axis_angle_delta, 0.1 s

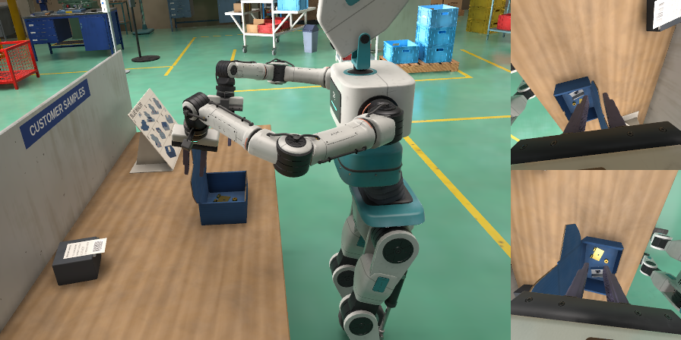R 527 -135 217, 12 21 -97, -99 0 -13, 35. L 595 143 240, 19 -39 -90, 98 -1 21, 34. Base. Camera 372 1375 820, 3 -90 -43, -100 0 -6

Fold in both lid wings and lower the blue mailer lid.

right position: 2.7 -2.7 2.3; rotation: -0.96 -0.22 -0.20 10.0; gripper: 3.8
left position: 0.0 0.0 0.0
base: 0.0 0.0 0.0
